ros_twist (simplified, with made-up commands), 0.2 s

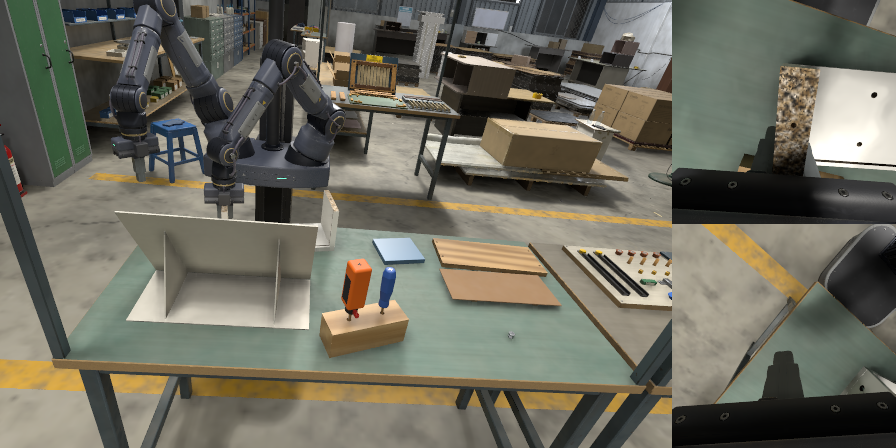R 411 -330 182, 0 0 -100, -71 71 0, 0. L 440 -83 72, 1 0 -100, -20 98 0, 16. Base. Camera 1470 169 682, -87 7 -49, 2 99 11

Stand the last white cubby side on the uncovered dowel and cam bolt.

right_twist: {linear: {x: -0.002, y: 0.001, z: 0.001}, angular: {x: 0.00, y: 0.00, z: 0.00}}
right_gripper: {position: 0.000}
left_twist: {linear: {x: -0.002, y: 0.000, z: -0.017}, angular: {x: 0.00, y: 0.00, z: 0.00}}
left_gripper: {position: 0.000}
cmd_vel: {linear: {x: 0.000, y: 0.000}, angular: {z: 0.00}}
